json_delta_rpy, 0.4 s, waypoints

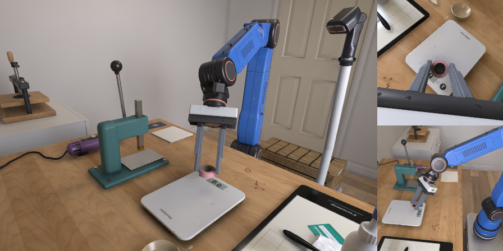R 793 133 68, 46 33 -82, 59 -81 0, 43. Camera 1196 478 380, -65 -68 -34, -73 69 3

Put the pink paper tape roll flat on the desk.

{"arm": {"position": {"x": -135.5, "y": -79.4, "z": 1.7}, "rotation": {"roll": -0.8, "pitch": 0.7, "yaw": -0.4}, "grip": 0.30}}
